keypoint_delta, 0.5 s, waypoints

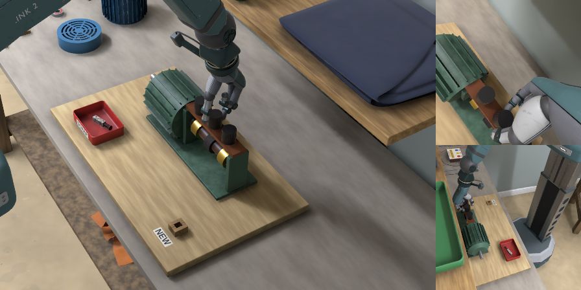R 27 959 1131, -28 93 -25, 67 37 65, 23, tips 16 20 125, 15 72 125, 7 44 68. Camera 1979, 2 68 74, 100 -3 0

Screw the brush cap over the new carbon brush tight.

R447502519621493451578496482t499501499i500500500m499500507
